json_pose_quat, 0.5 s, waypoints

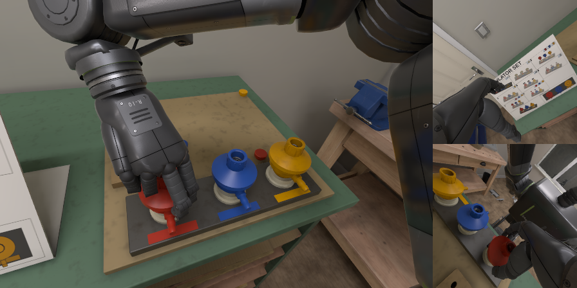R 385 -49 97, 1 -1 -100, -95 -31 -1, 68, tips 15 4 124, 25 86 126, 7 87 125, -10 43 56, -22 42 51. L 329 401 333, 0 0 -100, -100 0 0, 96, tips 15 12 123, 21 -106 124, 4 -106 125, -13 -107 122, -28 -104 102. Base. Head -22 30. Camera 204 -31 346, 66 -32 -68, -36 -93 9
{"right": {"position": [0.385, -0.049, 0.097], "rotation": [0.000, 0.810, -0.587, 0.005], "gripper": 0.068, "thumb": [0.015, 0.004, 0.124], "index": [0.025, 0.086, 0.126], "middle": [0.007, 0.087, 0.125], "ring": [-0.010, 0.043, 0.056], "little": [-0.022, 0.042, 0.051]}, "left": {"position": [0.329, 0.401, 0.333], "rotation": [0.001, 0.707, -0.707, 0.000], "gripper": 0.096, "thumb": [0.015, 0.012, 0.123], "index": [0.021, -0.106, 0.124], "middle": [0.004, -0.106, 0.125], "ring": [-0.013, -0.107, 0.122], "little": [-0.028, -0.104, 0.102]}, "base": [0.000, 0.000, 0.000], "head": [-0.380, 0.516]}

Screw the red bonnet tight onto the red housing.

{"right": {"position": [0.384, -0.047, 0.096], "rotation": [0.001, 0.809, -0.588, 0.001], "gripper": 0.078, "thumb": [0.016, -0.001, 0.124], "index": [0.025, 0.093, 0.126], "middle": [0.007, 0.094, 0.125], "ring": [-0.010, 0.042, 0.056]}, "left": {"position": [0.329, 0.402, 0.333]}, "head": [-0.377, 0.516]}
